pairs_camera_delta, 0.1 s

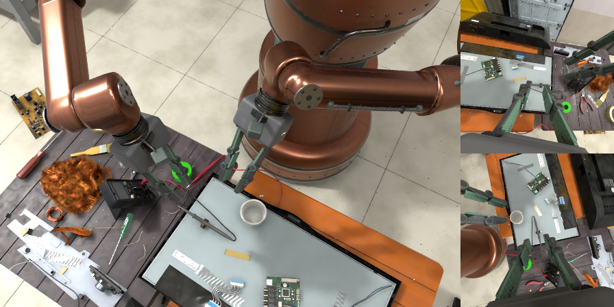R -114 67 843, 33 58 74, -51 77 -38, 34. L 9 51 840, -36 76 54, -76 -57 30, 30. Camera 1020, -2 -46 -89

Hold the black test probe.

R: position x=+0 y=+12 z=+24 | L: position x=+1 y=+12 z=+24 rotation rx=+0.0 ry=+0.1 rz=+0.0
